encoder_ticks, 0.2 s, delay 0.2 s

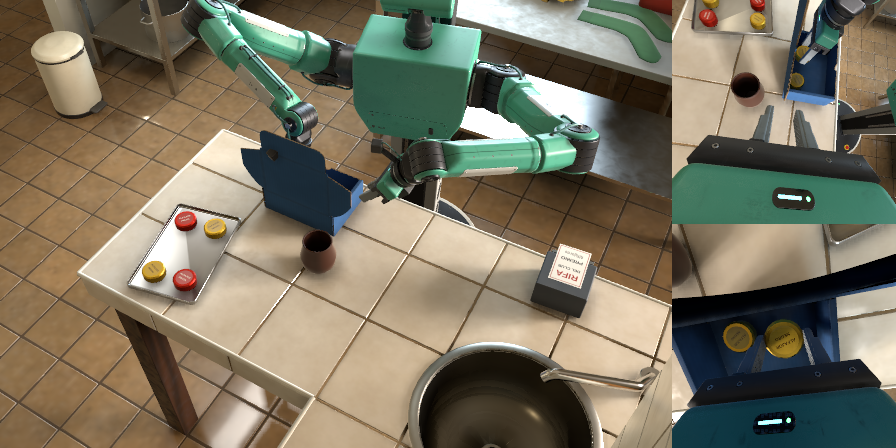R joints -37 136 43 130 100 -64 86, 476 -231 65, 24 -6 -97, -24 -97 0, 55. L joints 111 30 -90 87 -45 72 -46, 583 2 225, -14 -63 -76, -97 23 -1, 30. Torso joints 544. Base. Camera 1676 276 1404, -62 -20 -75, -28 96 -2
1628,3596,2540,3526,3191,1322,3023,55,3306,2390,1026,3039,1538,2866,1522,30,544,0,0,2048

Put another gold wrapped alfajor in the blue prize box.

1575,3603,2519,3525,3122,1358,3055,47,3306,2390,1026,3040,1539,2866,1522,30,544,0,0,2048
